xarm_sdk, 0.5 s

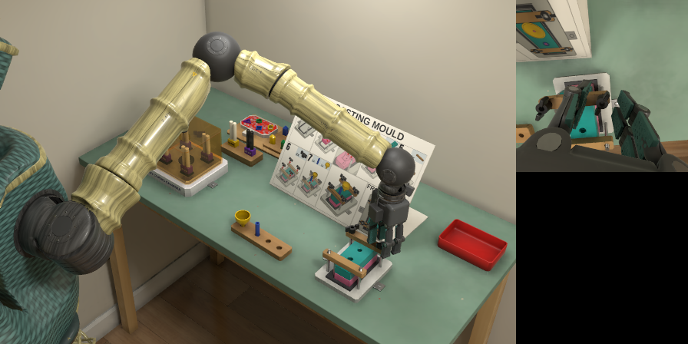R 541 -753 97, 1 0 -100, -57 -82 -1, 46. Base. Camera -670 -1052 1230, 70 38 -60, 47 -88 0
arm.set_servo_cartesian([540.8, -753.0, 97.5, -179.7, -0.4, -35.0])
arm.set_gripper_position(348)
base.move(0.0, 0.0, 0.0)

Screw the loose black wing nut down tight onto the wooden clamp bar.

arm.set_servo_cartesian([540.4, -752.3, 98.5, -180.0, -0.1, 28.8])
